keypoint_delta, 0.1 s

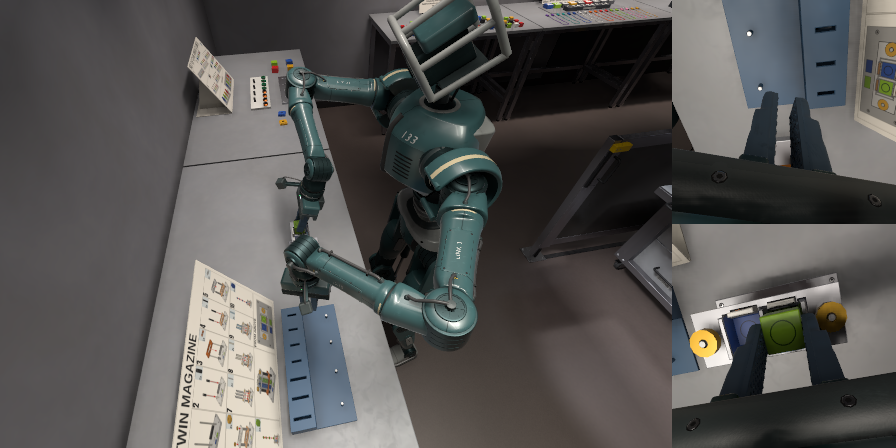R -120 735 669, -32 95 -6, -18 0 98, 29. L -76 747 403, 0 100 -2, -99 1 16, 12. Base. Camera 919, -1 74 67, 100 1 0

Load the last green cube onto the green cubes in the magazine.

R500505500499500506501500494 L500500500 B500500500
